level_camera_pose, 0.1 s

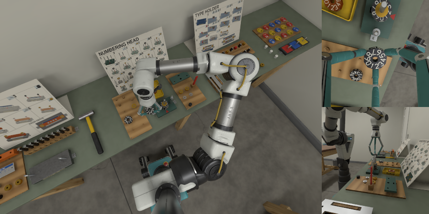R -65 743 268, 0 100 0, 24 0 -97, 45, tips 0 -29 199, 24 14 199, -26 15 199. Camera 868, 0 93 36, 100 0 0
R484686317500600500524500403045t500500500i500500500m500500500

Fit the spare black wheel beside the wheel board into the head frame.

R495680325500600500482500402030t500516496i481489493m520486493
